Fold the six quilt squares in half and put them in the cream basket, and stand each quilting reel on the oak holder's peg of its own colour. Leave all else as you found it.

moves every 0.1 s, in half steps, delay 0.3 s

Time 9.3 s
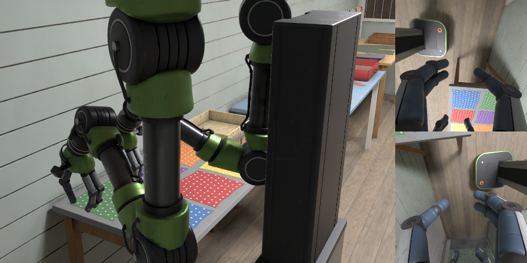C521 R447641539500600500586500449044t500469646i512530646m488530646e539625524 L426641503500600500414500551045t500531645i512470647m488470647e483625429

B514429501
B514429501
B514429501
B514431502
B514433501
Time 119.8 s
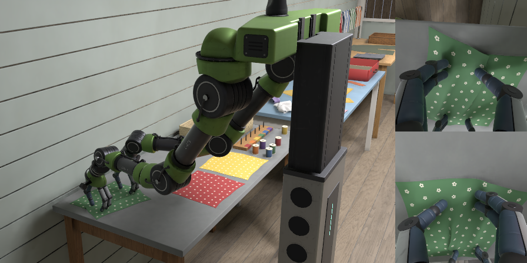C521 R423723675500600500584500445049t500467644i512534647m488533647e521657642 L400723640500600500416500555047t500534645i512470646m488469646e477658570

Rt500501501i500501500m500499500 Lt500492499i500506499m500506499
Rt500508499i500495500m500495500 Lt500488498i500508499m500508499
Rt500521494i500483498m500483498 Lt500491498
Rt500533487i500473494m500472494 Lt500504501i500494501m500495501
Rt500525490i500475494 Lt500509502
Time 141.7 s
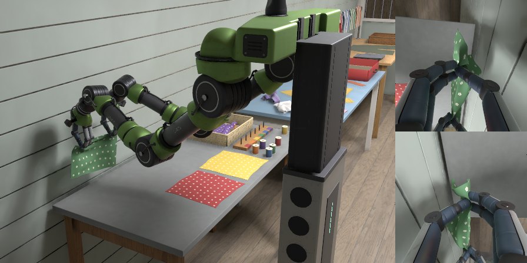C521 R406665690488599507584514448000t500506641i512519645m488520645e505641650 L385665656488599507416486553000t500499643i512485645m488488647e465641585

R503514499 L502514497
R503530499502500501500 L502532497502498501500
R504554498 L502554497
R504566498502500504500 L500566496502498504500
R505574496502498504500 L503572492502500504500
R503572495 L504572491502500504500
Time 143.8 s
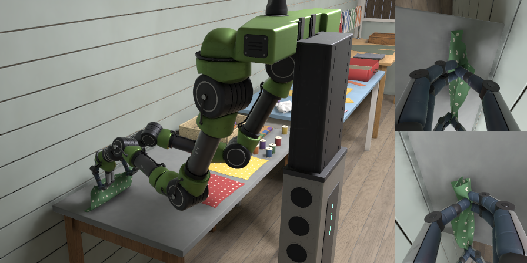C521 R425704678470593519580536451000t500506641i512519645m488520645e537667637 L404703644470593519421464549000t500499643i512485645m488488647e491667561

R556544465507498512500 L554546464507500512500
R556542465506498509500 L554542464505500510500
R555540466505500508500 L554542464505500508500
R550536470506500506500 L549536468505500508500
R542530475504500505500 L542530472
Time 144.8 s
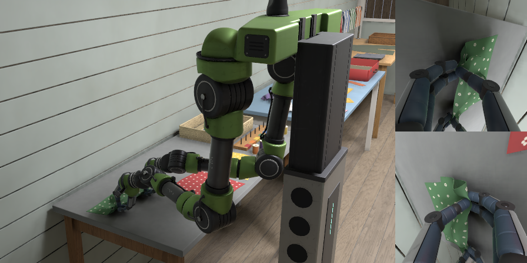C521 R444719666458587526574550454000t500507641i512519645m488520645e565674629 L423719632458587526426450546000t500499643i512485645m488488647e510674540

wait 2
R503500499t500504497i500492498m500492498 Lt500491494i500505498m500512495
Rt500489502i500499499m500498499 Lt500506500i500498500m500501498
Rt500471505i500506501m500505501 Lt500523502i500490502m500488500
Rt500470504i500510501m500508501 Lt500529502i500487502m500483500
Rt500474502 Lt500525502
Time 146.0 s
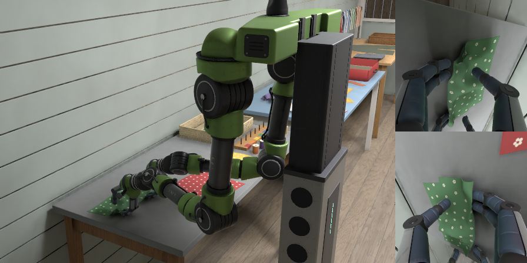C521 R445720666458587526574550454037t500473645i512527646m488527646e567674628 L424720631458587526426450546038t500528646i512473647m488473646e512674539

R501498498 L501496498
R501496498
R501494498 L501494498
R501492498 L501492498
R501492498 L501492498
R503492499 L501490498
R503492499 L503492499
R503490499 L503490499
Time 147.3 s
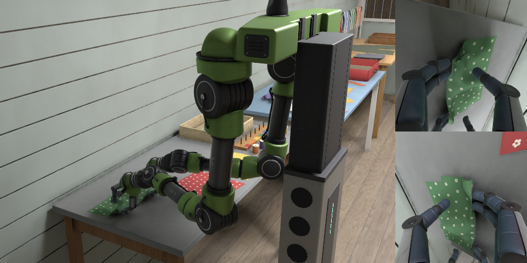C521 R445718665458587526574550454040t500471645i512528646m488528646e567674628 L424718631458587526426450546040t500529646i512472647m488472646e512674538

R496458502488500478500 L496458502488500478500
R491450506482500472500 L491450506482500472500
R486444507478500467500 L485444509478500467500
R478440512477500466500 L480442513478502464500
R473442516478500464500 L475444517478502464500
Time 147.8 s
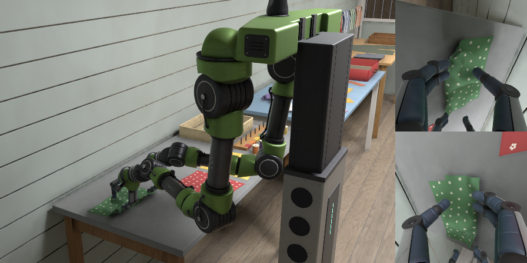C521 R445713666463590523577543453040t500471645i512528646m488528646e564674629 L424712631463590523423456547040t500529646i512472647m488472646e510674541

R469450518480498465500 L471448519478502464500
R468454520480498468500 L469454523480500468500
R472462518483500475500 L471462519483500475500
R477470514489500481500 L479470515489500481500
R487480509493500488500 L486478507493500488500
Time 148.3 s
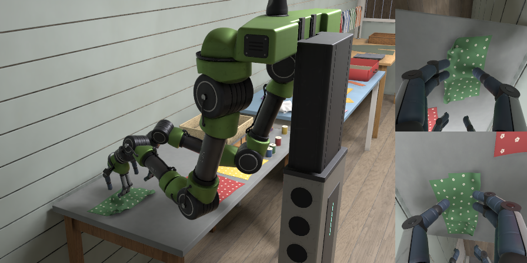C521 R441702668486599509584516448040t500471645i512528646m488528646e545670634 L420702634486599509416483552040t500529646i512472647m488472646e497670555

R495488504
hold
hold
hold
hold
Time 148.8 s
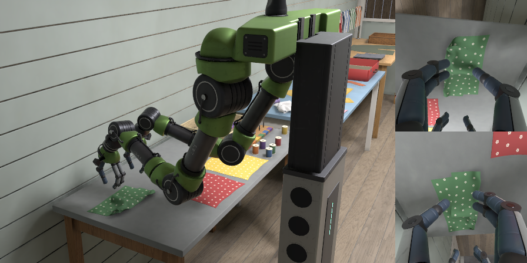C521 R436697671499600501585501448040t500471645i512528646m488528646e532664639 L415696636499600501415499553040t500529646i512472647m488472646e487664565

hold
hold
R501498498 L503500499
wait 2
R487510506 L487510499t500498500i500501500m500501500
R472522513500498500500t500505499i500496499m500496499 L470522495500498500500t500493498i500506499m500505499
R456540524t500503500i500497500m500497500 L451540495500496500500t500498500i500502500m500501500
R447552527500496500500t500504500 L442554494500494500500t500492498i500506499m500506499
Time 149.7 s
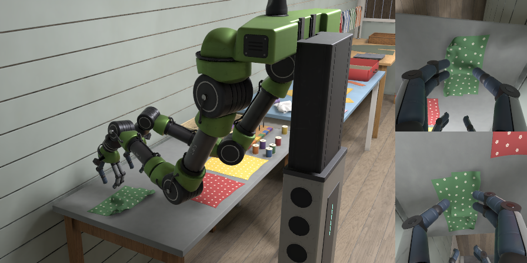C521 R436697671500600500585500448040t500471645i512528646m488528646e532664639 L415696636500600501415499552040t500529646i512472647m488472646e487664565

R449562527500494500500t500509498i500493499m500493499 L445564493500494500500t500500501i500501501m500501501
R457566522500494500500t500502500i500499500m500499500 L454568494500494500500t500495499i500504499m500504499
R472570518t500507498i500494499m500494499 L468570494t500503501i500499500m500499500
R485572509501496503500t500496502i500502501m500502501 L481570497501496503500t500502501m500499500
R495568504t500496501 L494566498
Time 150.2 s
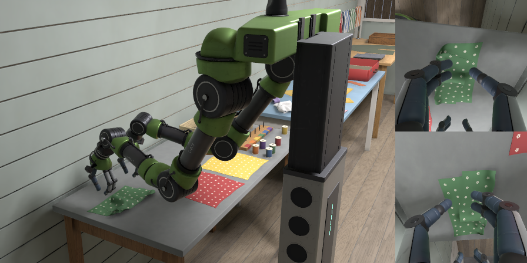C521 R428705675500600500586500450030t500476645i512524646m488524646e525660641 L406705636500600500414500550029t500523644i512477646m488477646e482662566

R500558500 L499558497
R500542500 L501544498
R501530498 L501530498500500500500
L503516499
R503506499
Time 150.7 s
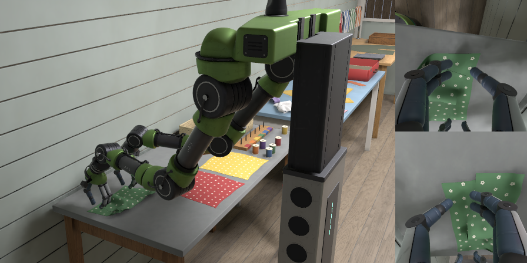C521 R424719677500600500588500452030t500476645i512523646m488523647e522657643 L401719635500600500412500548032t500525646i512477646m488476646e480661567

L503502499
hold
hold
R503498499m500501500 Li500499501
R503492499t500500501
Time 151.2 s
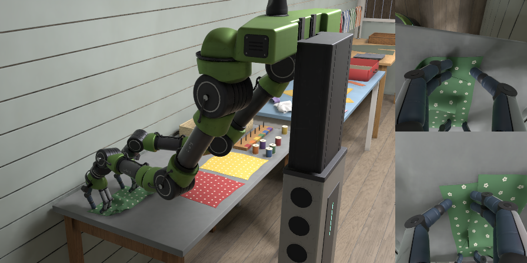C521 R423723677500600500588500452031t500475645i512524646m488524647e521657643 L401723635499600500412499548032t500525646i512476646m488476646e480661567

R498490503
R496492507 Lt500501500
R495498508
R497504505
R499506502t500500499
R500508500
hold
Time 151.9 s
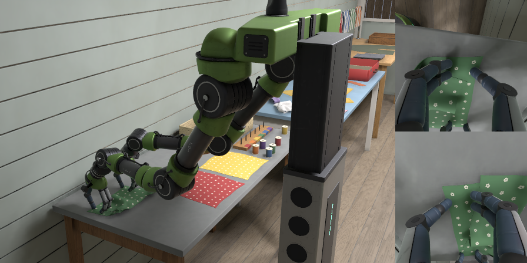C521 R423722679500600500588500452032t500475646i512524647m488524647e521657644 L401723635500600500412500548032t500525645i512476647m488476646e480661567

Rt500499500
R503504499i500499500m500499500
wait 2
Rt500504500i500496500m500495500 Lt500495500i500505500m500504500
hold
Lt500495500m500504500
Rt500504500i500495500m500494500 Lt500495500i500506500m500504501
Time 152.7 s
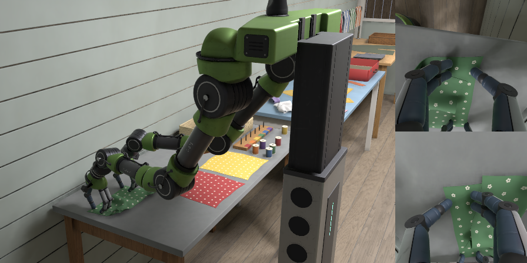C521 R422723679500600500588500452032t500475645i512524646m488524646e520656644 L401723635500600500412500548032t500526645i512477647m488476646e480661567

Rt500504500 Lt500495500m500504501
Rt500504500i500495500m500499499 Lt500495500i500501500m500505500
Rt500504500i500495500m500499499 Lt500495500m500506500
Rt500504500i500495500 Lt500495500m500506500
Rt500504500i500499500 Lt500494500m500506500
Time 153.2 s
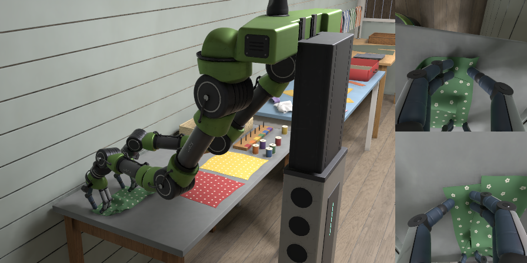C521 R423723679500600500588500452024t500481645i512522647m488523647e520656644 L402723635500600500412500548022t500519646i512479647m488481647e480661567

Rt500504500 Lt500494500m500506500
Rt500504500 Lt500494499m500507499
Rt500504500 Lt500493500m500503499
Rt500504500i500499500 Lt500494500
Rt500504500 Lt500494500
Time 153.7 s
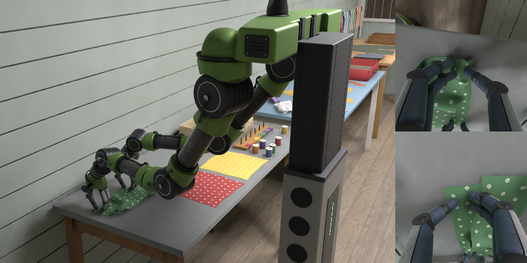C521 R423723679500600500588500452018t500486645i512521647m488522646e520656644 L402723635500600500412500548013t500512646i512478647m488486648e480661567

Rt500504500 Lt500497499i500502500m500504499
Rt500504500i500499500 Lt500494497i500505499m500508498
Rt500505500 Lt500492496i500508498m500511497
Rt500505500 Lt500492496m500511496
Rt500503500 Lm500511496
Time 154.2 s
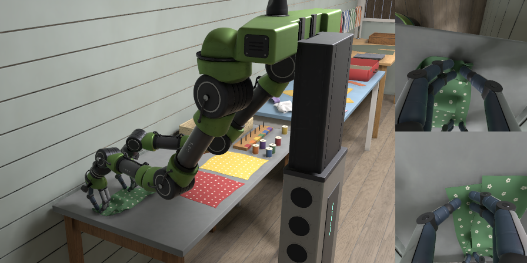C521 R422723679500600500588500452013t500492645i512522647m488522646e520656644 L401723635500600500412500548007t500506647i512479647m488485648e480661567

Rt500503498i500496499m500497499 Lt500496498i500503499
Rt500506497i500493499m500494499
Rt500507496i500492498m500493498
hold
Rm500496499
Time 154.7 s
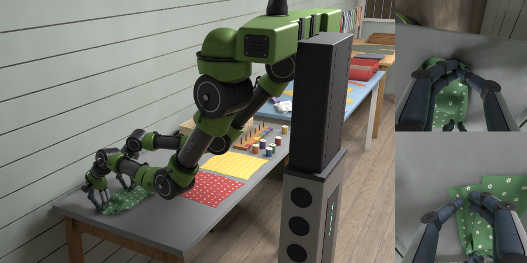C521 R422723679500600500588500452008t500497645i512522647m488522646e520656644 L402723635500600500412500548000t500500643i512487645m488489647e480661567

Ri500494499
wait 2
Rt500506497i500491498m500494499 Lt500493496i500504499m500511496
Rt500510494i500488496m500490497 Lt500489494i500507497m500514494
Ri500488496 Lm500514494
Rt500510494i500488496
Lt500490495i500506498
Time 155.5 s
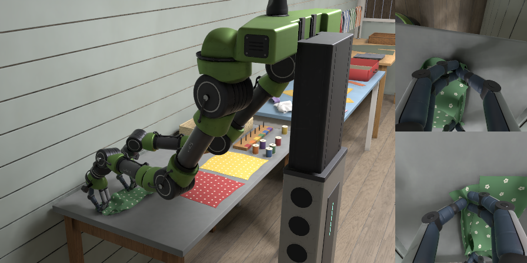C521 R423723679500600500588500452000t500501643i512519646m488517645e520656644 L402723635500600500412500548000t500500643i512488645m488490647e480661567

L501498498
R503500499
Lm500513495
R503498499 L501496498
Lt500490494
R503496499 L501494498i500507497
R503494499m500491497
R503492499 L503490499m500513494
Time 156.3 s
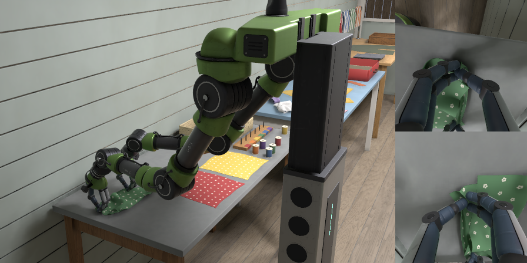C521 R422723679500600500588500452000t500502642i512516645m488516645e520656644 L402723635500600500412500548000t500497642i512489644m488493646e480661567

R503488499 L503488499
R501484498 L503482499
R501476498 L503478499t500493495
R501470498 L501470498
R503462499 L501462498t500495497i500505499m500510496
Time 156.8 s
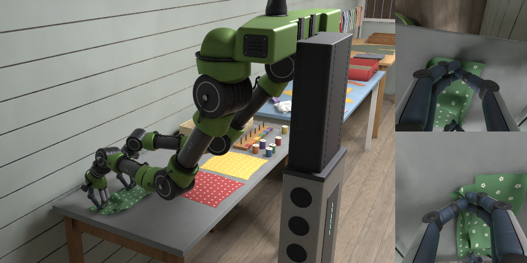C521 R423722679500600500588500452000t500503642i512515645m488515645e521656644 L401722635500600500412500548000t500496642i512490644m488493646e480661567

R503454499 L501456498t500501500i500499501m500505498
R503448499 L503450499t500505502i500495502m500501500
R501446498 L503448499m500501500
R501448498 L503446499t500503501
R501452498 L501452498m500501499
